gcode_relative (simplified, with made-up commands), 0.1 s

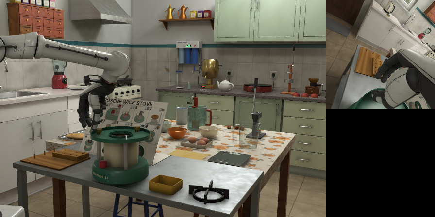R 420 -272 209, 7 7 -100, 68 73 10, 33, tips 22 40 177, 34 94 178, 9 94 178, -14 57 94, -30 56 84. Base. Camera -887 -675 483, 98 9 -15, 9 -100 1

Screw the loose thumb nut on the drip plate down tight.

G91 G1 X5.1 Y-11.6 Z-1.7 A-1.0 B0.7 C0.0 S33.7
